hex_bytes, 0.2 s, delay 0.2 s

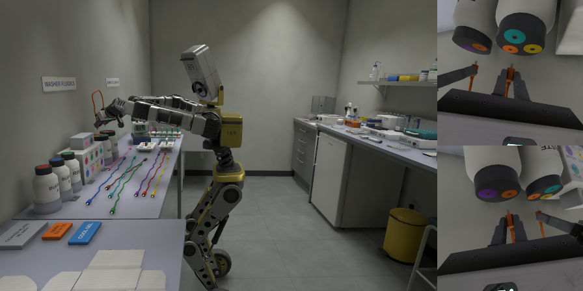R -662 260 1577, -69 57 -45, 55 0 -83, 15. L -666 261 1476, -73 58 36, -45 0 -90, 16. Base. Camera 489, 1 24 97, 100 -3 0

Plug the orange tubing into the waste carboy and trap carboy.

87484183E800800800FFF86E7C5841800800800FFB800800800
